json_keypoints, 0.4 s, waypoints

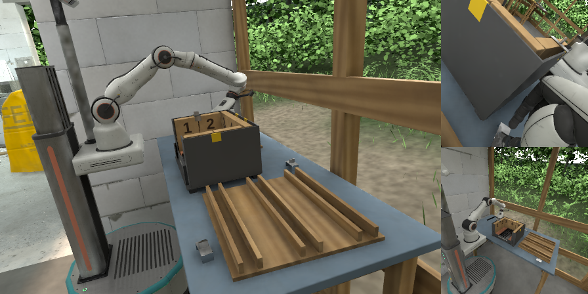R 615 13 70, -1 0 -100, -92 -39 1, 4, tips 22 48 176, 22 85 178, 9 62 105, -14 57 94, -30 56 84. Base. Camera 270 -1323 475, 21 92 -32, 96 -26 -11
{"arm": {"points": [616.2, 13.2, 190.4, 626.0, 18.0, 70.3, 603.7, 8.5, 70.5], "thumb": [21.7, 48.0, 176.1], "index": [22.5, 85.0, 177.9], "middle": [9.2, 62.2, 105.4], "ring": [-14.4, 56.9, 94.1], "little": [-30.3, 55.7, 84.1]}, "base": [0.0, 0.0, 0.000]}

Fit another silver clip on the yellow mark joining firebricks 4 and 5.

{"arm": {"points": [614.9, 13.4, 166.8, 624.0, 16.9, 46.8, 605.6, 9.1, 46.8], "thumb": [21.7, 51.0, 176.1], "index": [22.5, 80.1, 177.9], "middle": [9.0, 62.4, 104.1], "ring": [-14.5, 57.5, 93.7], "little": [-30.1, 56.1, 83.4]}, "base": [0.0, 0.4, 0.000]}
